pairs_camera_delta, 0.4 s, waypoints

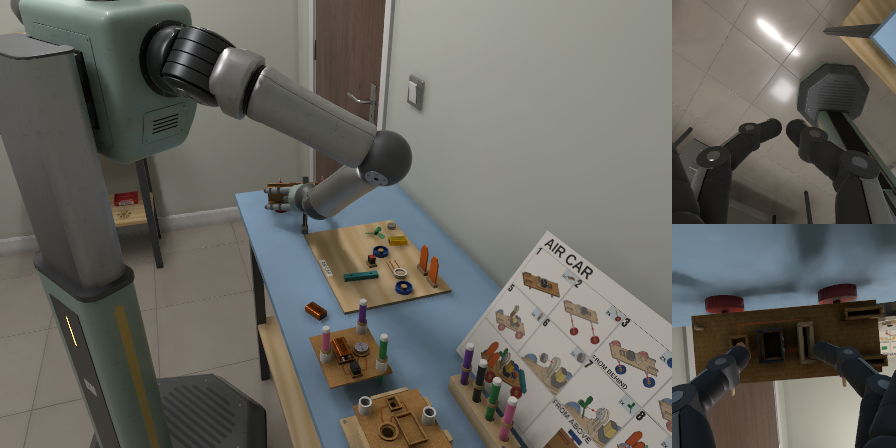R -96 -76 1433, -14 -7 99, -99 4 -14, 53, tips 0 -39 145, 23 101 131, 0 32 146, -23 101 130. L -563 -487 1449, -2 86 52, 80 33 -51, 3, tips 0 11 145, 23 -101 131, 0 -9 146, -23 -101 131. Base. Camera 743, 2 -86 -52

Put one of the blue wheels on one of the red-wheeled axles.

R: position x=+83 y=+43 z=-73 rotation rx=-23.4 ry=+1.8 rz=-2.4 grip=+10 thumb thumb_x=+0 thumb_y=-3 thumb_z=+0 index index_x=+0 index_y=+2 index_z=-2 middle middle_x=+0 middle_y=+7 middle_z=+1 ring ring_x=+0 ring_y=+2 ring_z=-1 | L: position x=+0 y=+0 z=-1 rotation rx=+0.1 ry=+0.0 rz=+0.0 grip=+1 thumb thumb_x=+0 thumb_y=+0 thumb_z=+0 index index_x=+0 index_y=-2 index_z=-2 middle middle_x=+0 middle_y=+0 middle_z=+0 ring ring_x=+0 ring_y=-2 ring_z=-2 | base forward=+0 left=+0 turn_left=+0.0
